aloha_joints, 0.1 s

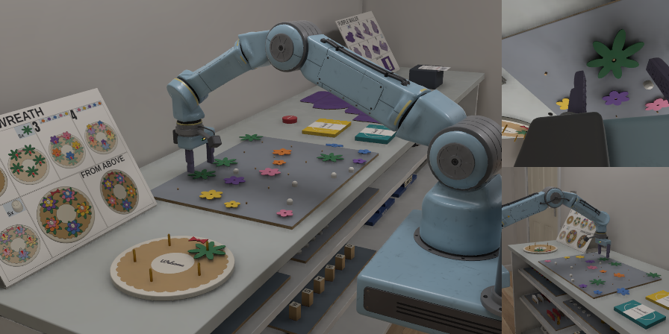R joints 8 61 4 59 -24 71 -22, 730 -73 46, 0 0 -100, -3 -100 0, 72. Torso joints 492. Base. Camera -146 1094 563, 49 -81 -34, -86 -51 -3
[0.141, 1.070, 0.072, 1.022, -0.410, 1.239, -0.381, 1.00, 0.492, 0.000, 0.000, 0.000]

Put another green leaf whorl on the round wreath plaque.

[0.140, 1.088, 0.070, 1.029, -0.400, 1.207, -0.360, 1.00, 0.492, 0.000, 0.000, 0.000]
